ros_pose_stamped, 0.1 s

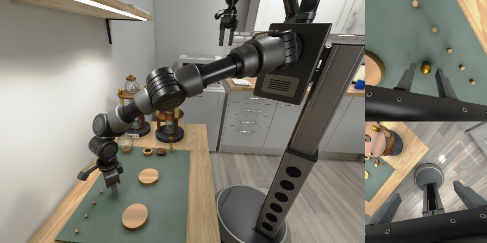R 385 -38 1326, 0 0 -100, 0 -100 0, 110. L 444 700 805, 0 0 -100, 94 -33 0, 42. Base. Camera -37 895 1361, 53 -71 -47, -79 -61 3
right_pose: {position: {x: 0.3851, y: -0.0375, z: 1.3265}, orientation: {x: 1.000, y: 0.000, z: 0.000, w: 0.000}}
right_gripper: {position: 0.1100}
left_pose: {position: {x: 0.4435, y: 0.6997, z: 0.8052}, orientation: {x: -0.817, y: -0.577, z: 0.001, w: 0.001}}
left_gripper: {position: 0.0417}
base: {forward: 0.0000, left: 0.0000, turn_left: 0.000}

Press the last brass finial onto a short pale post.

right_pose: {position: {x: 0.3848, y: -0.0378, z: 1.3266}, orientation: {x: 1.000, y: 0.000, z: 0.000, w: 0.000}}
left_pose: {position: {x: 0.4426, y: 0.6995, z: 0.7967}, orientation: {x: -0.818, y: -0.576, z: 0.001, w: 0.001}}
left_gripper: {position: 0.0137}
